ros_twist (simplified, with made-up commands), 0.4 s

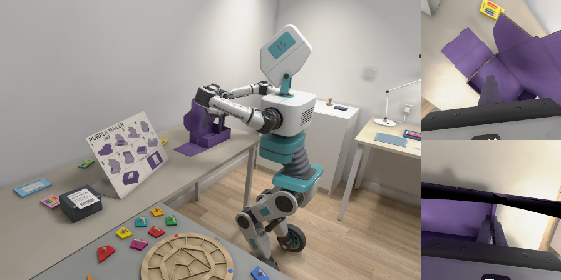R 512 -61 28, 0 0 -100, -2 -100 0, 8. L 501 137 119, 26 -2 -96, 79 -58 22, 0. Base. Camera -493 1387 734, 55 -73 -40, -79 -62 4

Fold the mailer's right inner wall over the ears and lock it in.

right_twist: {linear: {x: 0.000, y: 0.000, z: 0.000}, angular: {x: 0.00, y: 0.00, z: 0.00}}
right_gripper: {position: 0.000}
left_twist: {linear: {x: -0.031, y: -0.120, z: 0.006}, angular: {x: 0.13, y: -0.47, z: -1.13}}
left_gripper: {position: 0.000}
cmd_vel: {linear: {x: 0.000, y: 0.000}, angular: {z: 0.000}}
